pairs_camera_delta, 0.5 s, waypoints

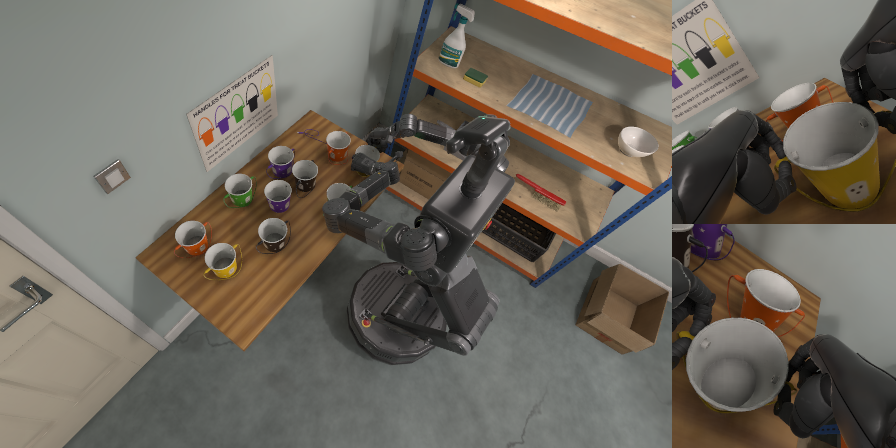R 171 -330 1705, -15 60 79, -78 -56 28, 0, tips 16 38 105, 19 56 108, 7 45 62, -10 43 56, -22 42 51. L 95 -251 1647, -24 13 96, 73 67 9, 0, tips 18 -36 106, 19 -54 108, 7 -45 63, -10 -43 56, -22 -42 51. Base. Camera 2143, 7 -52 -85

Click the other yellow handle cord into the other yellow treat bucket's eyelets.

R: position x=-1 y=+2 z=-1 rotation rx=+0.0 ry=-0.1 rz=-0.2 grip=+1 thumb thumb_x=+4 thumb_y=+17 thumb_z=-10 index index_x=+4 index_y=-17 index_z=-11 middle middle_x=+0 middle_y=+0 middle_z=+0 ring ring_x=+0 ring_y=+0 ring_z=+0 little little_x=+0 little_y=+0 little_z=+0 | L: position x=+2 y=-2 z=+1 rotation rx=+0.0 ry=+0.1 rz=+0.1 grip=+1 thumb thumb_x=+3 thumb_y=-15 thumb_z=-7 index index_x=+4 index_y=+18 index_z=-15 middle middle_x=+0 middle_y=+0 middle_z=+1 ring ring_x=+0 ring_y=+0 ring_z=+0 little little_x=+1 little_y=+1 little_z=+1 | base forward=+0 left=+0 turn_left=+0.0
